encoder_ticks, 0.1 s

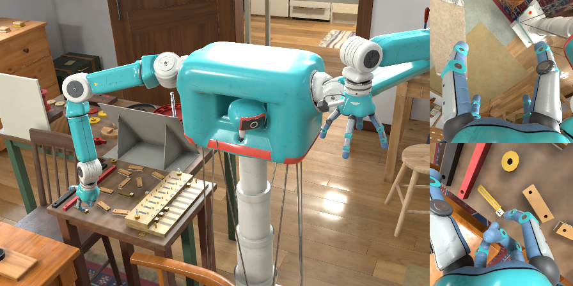R joints 52 76 -122 93 50 -37 -15, 227 -596 39, -8 -35 -93, 21 91 -36, 67, tips 0 -97 106, 15 0 123, 0 -17 79, -15 0 123. L joints 14 123 14 123 -48 94 -51, 270 379 559, 0 0 -100, 1 -100 0, 126, tips 0 73 123, 73 0 123, 0 -73 123, -73 0 123. Torso joints 631. Base. Camera 1318 573 1162, -76 -41 -50, -45 89 -6
2634,2909,661,3111,2622,1623,1875,67,0,-97,106,15,0,123,0,-17,79,-15,0,123,2203,3445,2211,3442,1505,3114,1466,126,0,73,123,73,0,123,0,-73,123,-73,0,123,631,0,0,2048

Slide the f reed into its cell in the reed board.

2624,2901,660,3092,2620,1636,1870,67,0,-98,105,14,0,123,0,-17,79,-15,0,124,2202,3447,2212,3442,1506,3113,1466,126,0,73,123,73,0,123,0,-73,123,-73,0,123,631,0,0,2048
